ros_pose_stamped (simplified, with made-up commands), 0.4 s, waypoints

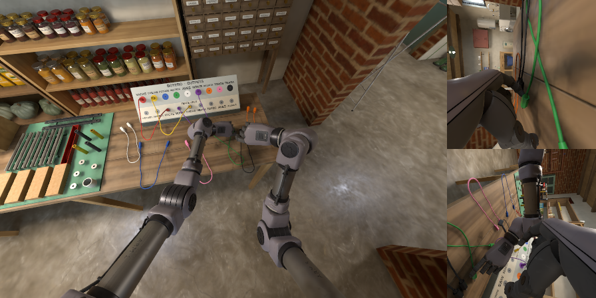R 559 -99 1023, 72 15 -67, -13 99 8, 46, tips 15 5 123, 24 88 125, 5 44 74, -11 41 66, -27 38 60. L 707 -27 839, 71 -23 -67, 24 97 -8, 46, tips 15 -4 124, 24 -88 125, 5 -43 74, -11 -40 66, -27 -38 59. Base. Head 0 63. Camera 223 0 1538, 45 0 -89, 0 -100 0
right_pose: {position: {x: 0.5594, y: -0.0992, z: 1.0230}, orientation: {x: -0.045, y: 0.913, z: 0.065, w: 0.400}}
right_gripper: {position: 0.0462}
right_thumb: {thumb_x: 0.0152, thumb_y: 0.0047, thumb_z: 0.1234}
right_index: {index_x: 0.0243, index_y: 0.0880, index_z: 0.1248}
right_middle: {middle_x: 0.0050, middle_y: 0.0437, middle_z: 0.0744}
right_ring: {ring_x: -0.0113, ring_y: 0.0405, ring_z: 0.0659}
right_little: {little_x: -0.0271, little_y: 0.0379, little_z: 0.0597}
left_pose: {position: {x: 0.7072, y: -0.0266, z: 0.8391}, orientation: {x: 0.096, y: 0.907, z: -0.087, w: 0.400}}
left_gripper: {position: 0.0464}
left_thumb: {thumb_x: 0.0149, thumb_y: -0.0043, thumb_z: 0.1236}
left_index: {index_x: 0.0243, index_y: -0.0885, index_z: 0.1246}
left_middle: {middle_x: 0.0050, middle_y: -0.0431, middle_z: 0.0744}
left_ring: {ring_x: -0.0113, ring_y: -0.0398, ring_z: 0.0658}
left_little: {little_x: -0.0271, little_y: -0.0377, little_z: 0.0594}
base: {forward: 0.0000, left: 0.0000, turn_left: 0.000}
head: {pan: -0.001, tilt: 1.099}

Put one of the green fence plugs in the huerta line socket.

right_pose: {position: {x: 0.5594, y: -0.0993, z: 1.0230}, orientation: {x: -0.045, y: 0.913, z: 0.065, w: 0.400}}
right_gripper: {position: 0.0464}
right_thumb: {thumb_x: 0.0153, thumb_y: 0.0046, thumb_z: 0.1233}
right_index: {index_x: 0.0249, index_y: 0.0882, index_z: 0.1249}
right_middle: {middle_x: 0.0050, middle_y: 0.0437, middle_z: 0.0745}
right_ring: {ring_x: -0.0114, ring_y: 0.0404, ring_z: 0.0654}
right_little: {little_x: -0.0272, little_y: 0.0371, little_z: 0.0590}
left_pose: {position: {x: 0.7098, y: -0.0266, z: 0.8355}, orientation: {x: 0.096, y: 0.907, z: -0.087, w: 0.400}}
left_gripper: {position: 0.0454}
left_thumb: {thumb_x: 0.0149, thumb_y: -0.0058, thumb_z: 0.1211}
left_index: {index_x: 0.0241, index_y: -0.0870, index_z: 0.1221}
left_middle: {middle_x: 0.0050, middle_y: -0.0431, middle_z: 0.0745}
left_ring: {ring_x: -0.0114, ring_y: -0.0398, ring_z: 0.0659}
left_little: {little_x: -0.0273, little_y: -0.0376, little_z: 0.0595}
base: {forward: 0.0002, left: 0.0001, turn_left: 0.000}
